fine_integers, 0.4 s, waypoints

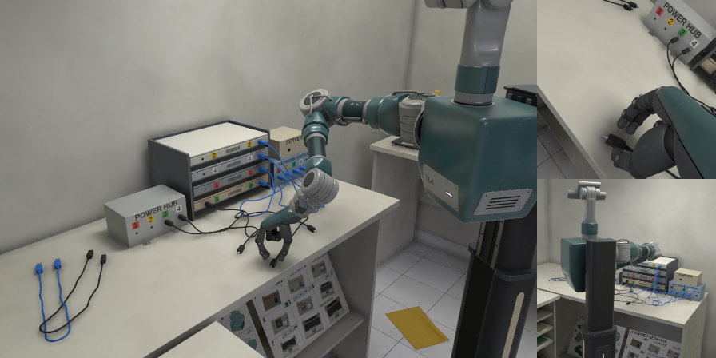R 420 -187 31, 8 14 -99, 87 -49 0, 25, tips 14 27 124, 24 67 126, 6 67 125, -10 40 66, -21 39 59. Base. Camera 590 757 639, -15 -91 -38, -99 17 -1
41983,-18711,3060,-26400,-15391,-2161,2514,1450,2674,12436,2366,6684,12556,644,6692,12517,-984,3997,6596,-2111,3885,5939,0,0,0

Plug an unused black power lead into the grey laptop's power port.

41968,-18684,1143,-26299,-15475,-2052,2514,1444,2677,12380,2343,6707,12555,620,6719,12516,-990,3989,6599,-2134,3951,5872,-22,7,-5
